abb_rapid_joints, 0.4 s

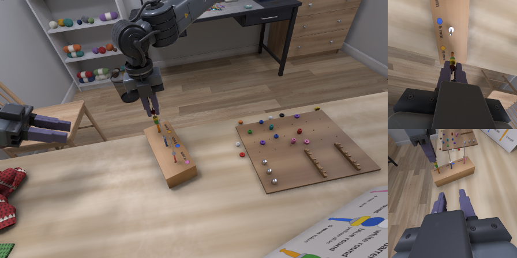R joints 2 68 -65 99 -20 28 10, 211 -225 191, 6 85 -52, 100 -7 0, 30. L joints -8 17 -61 104 -11 -84 70, 159 -2 145, 0 0 -100, -7 -100 0, 13. Torso joints 786. Base. Camera 648 17 512, -70 14 -70, 29 95 -10
T_ROB_R: MoveAbsJ [2.1,68.2,-65.0,99.1,-19.8,27.8,9.6], vmax, fine, tool0;
T_ROB_R: g_MoveTo 30.5;
T_ROB_L: MoveAbsJ [-8.0,17.4,-61.5,103.7,-11.2,-84.2,69.8], vmax, fine, tool0;
T_ROB_L: g_MoveTo 12.5;
Set_torso [786.2];
Set_base [0.0,0.0,0.0];

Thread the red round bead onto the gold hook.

T_ROB_L: MoveAbsJ [-7.3,17.4,-62.3,101.8,-10.7,-82.5,70.1], vmax, fine, tool0;
T_ROB_L: g_MoveTo 29.5;
